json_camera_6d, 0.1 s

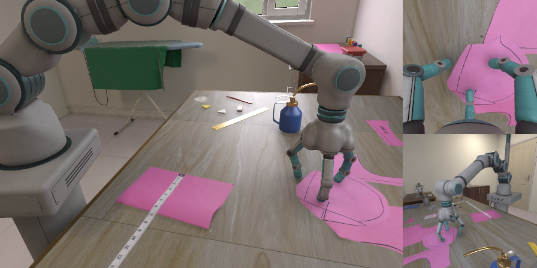R 308 124 694, 6 89 45, 70 29 -65, 95, tips 0 -57 179, 50 28 179, -50 28 179. Camera 1220, -5 -89 -45
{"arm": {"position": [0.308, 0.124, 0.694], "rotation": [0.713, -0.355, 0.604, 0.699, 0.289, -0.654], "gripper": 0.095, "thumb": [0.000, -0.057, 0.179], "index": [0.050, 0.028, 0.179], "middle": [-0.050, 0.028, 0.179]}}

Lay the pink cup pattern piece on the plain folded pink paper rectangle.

{"arm": {"position": [0.309, 0.128, 0.694], "rotation": [0.712, -0.355, 0.605, 0.700, 0.294, -0.651], "gripper": 0.071, "thumb": [0.000, -0.044, 0.179], "index": [0.039, 0.022, 0.179], "middle": [-0.039, 0.023, 0.179]}}
